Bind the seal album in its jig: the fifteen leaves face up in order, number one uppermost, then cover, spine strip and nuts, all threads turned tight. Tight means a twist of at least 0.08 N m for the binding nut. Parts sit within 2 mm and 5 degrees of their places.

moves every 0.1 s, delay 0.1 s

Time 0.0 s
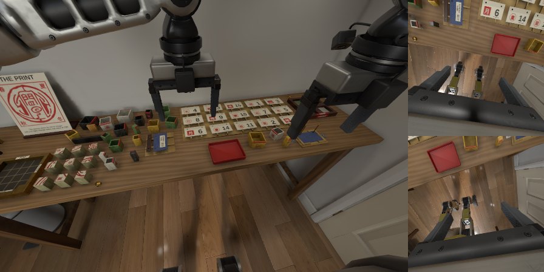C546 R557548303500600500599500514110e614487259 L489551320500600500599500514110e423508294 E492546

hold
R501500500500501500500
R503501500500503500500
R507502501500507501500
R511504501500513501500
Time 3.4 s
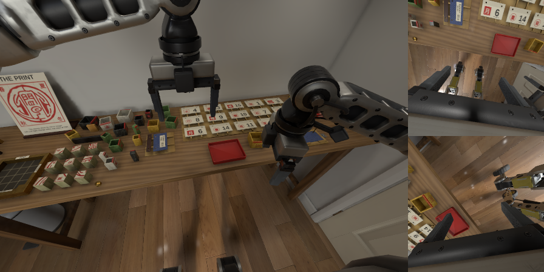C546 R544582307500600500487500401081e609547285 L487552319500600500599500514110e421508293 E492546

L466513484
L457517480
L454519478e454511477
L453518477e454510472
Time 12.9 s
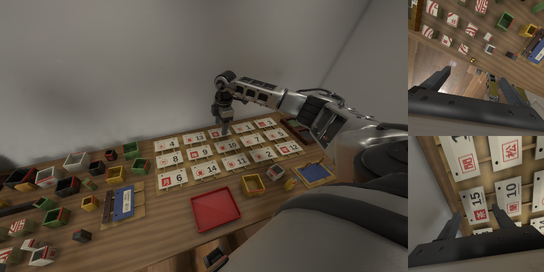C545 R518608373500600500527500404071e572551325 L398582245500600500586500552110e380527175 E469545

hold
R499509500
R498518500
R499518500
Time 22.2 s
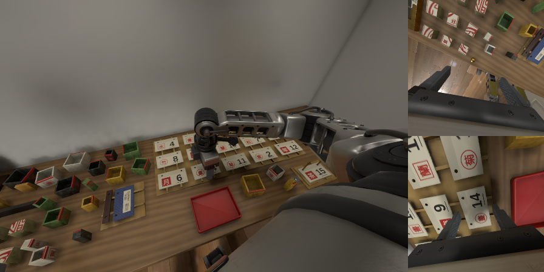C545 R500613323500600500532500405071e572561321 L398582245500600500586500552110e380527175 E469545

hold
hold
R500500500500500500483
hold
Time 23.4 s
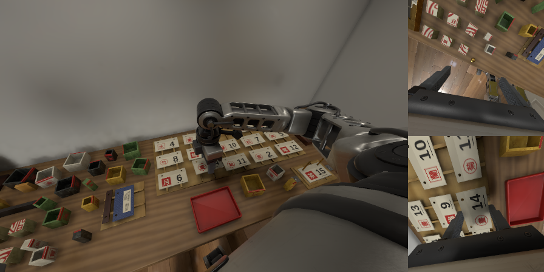C545 R503603323500600501532501405057e574558322 L398582245500600500586500552110e381527175 E469545

R549486499
R555496498
R555499498
R555500499
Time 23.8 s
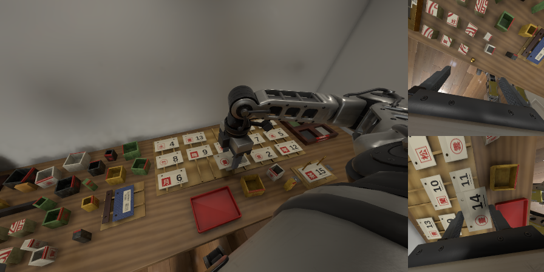C545 R523597323500600500532500405057e592545315 L398582245500600500586500551110e380527175 E469545

R555500499
R555500499
R556500499
R556500500
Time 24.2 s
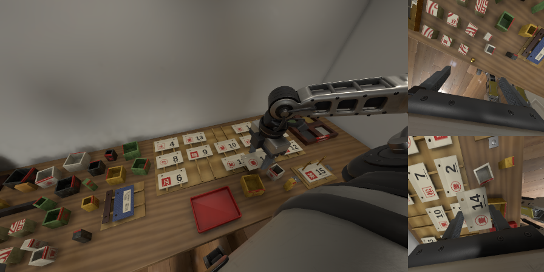C545 R547597322500600500532500405057e609522298 L398582245500600500586500552110e380527175 E469545

R556500500e507458460
R556500499
R555499499
R555499499
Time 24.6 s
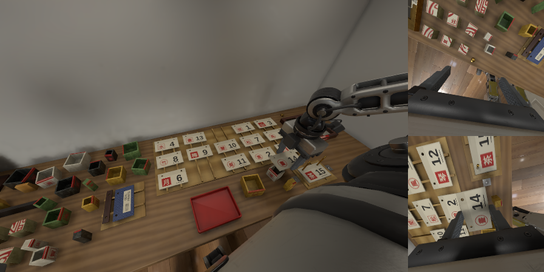C545 R571598322500600500532500405057e612503281 L398583245500600500586500552110e380527175 E469545

R555500499
R551502499
R545503499
R532505499e502503492
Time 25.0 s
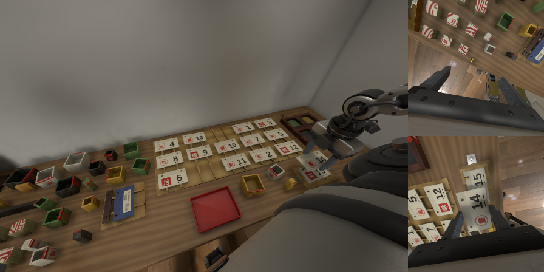C545 R595598321500600500532500405057e612495270 L398583245500600500586500552110e380527175 E469545

R520507500
R508506500
hold
R500500500
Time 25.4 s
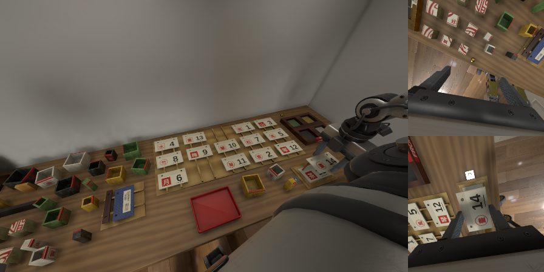C545 R600600321500600500532500405057e612496269 L398582245500600500586500552110e380527175 E469545

hold
R500500500500501500500
R500502500
R500503500
R500505500
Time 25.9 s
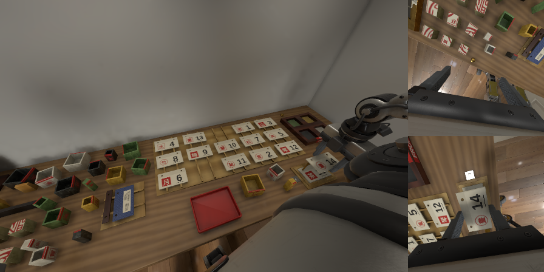C545 R600600321500600500531500405057e612496269 L398582245500600500586500552110e380527175 E469545

R500507500
hold
hold
hold
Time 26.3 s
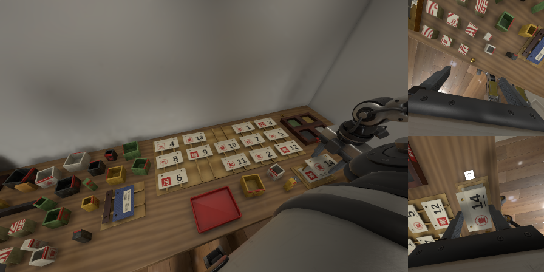C545 R600603321500600500531500405057e613497271 L398582245500600500586500552110e380527175 E469545

R500514500
R500526500
R500528500
R500522500
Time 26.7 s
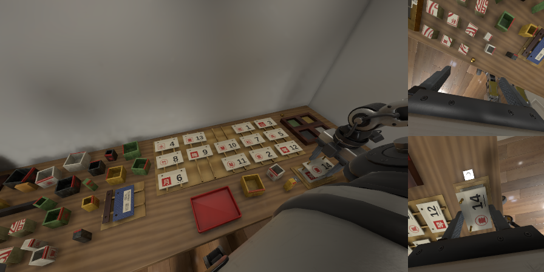C545 R600608321500600500531500405057e613500274 L398582245500600500586500551110e380527175 E469545

R500513500
R500506500500500500514
hold
hold
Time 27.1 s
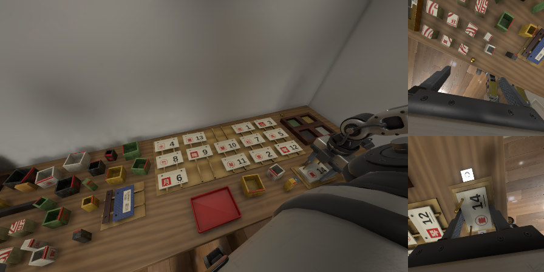C545 R600615321500600500531500405065e613503278 L398582245500600500586500552110e380527175 E469545

hold
R500498500
R500487500
R499475501
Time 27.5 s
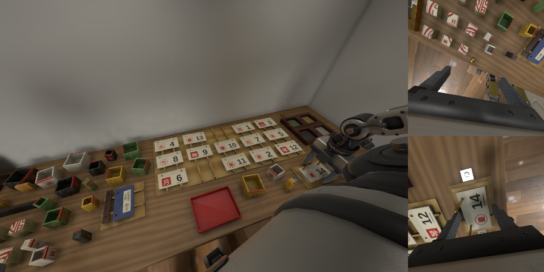C545 R600614321500600500531500405071e613503278 L398582245500600500586500552110e380527175 E469545

R493463503
R483459506e498488482
R468471512
R455488517
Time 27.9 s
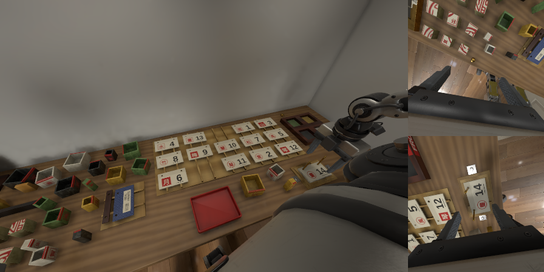C545 R596599323500600500531500405071e612497271 L398582245500600500586500552110e381527175 E469545

R448499520499501500500
R446501521
R446501520500501500500
R447500520
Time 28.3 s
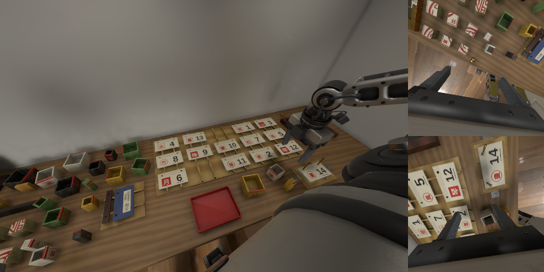C545 R573597331500600499530499405071e612503282 L398582245500600500586500551110e380527175 E469545

R447500520
R447500521501501500500
R447500520
R447500520500501501500
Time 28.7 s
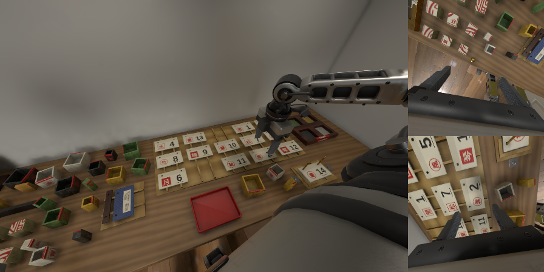C545 R551597340501600500529500404071e609521298 L398582245500600500586500551110e380527175 E469545

R447500520500501501500
R447501520500501500500e458543535
R447501520500501500500
R447500520501501500500
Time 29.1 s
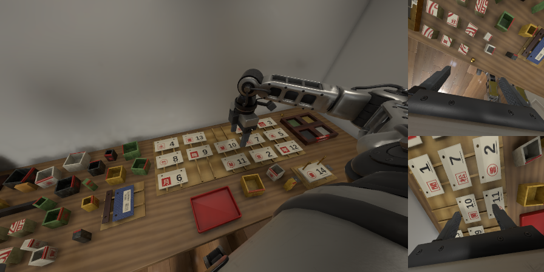C545 R528597349500600500527499404071e595543314 L398582245500600500586500552110e380527175 E469545

R447500519
R447500520
R447502520500501500500
R448505519
